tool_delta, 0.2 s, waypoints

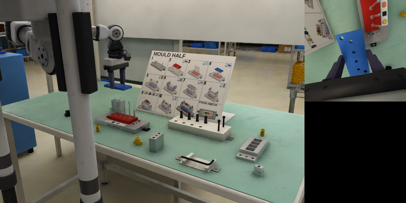R -160 309 1239, 0 100 1, -59 1 -81, 56. Base. Camera 452, -1 30 95, 100 2 0

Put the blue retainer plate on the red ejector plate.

R579566494500502501488 B499500500
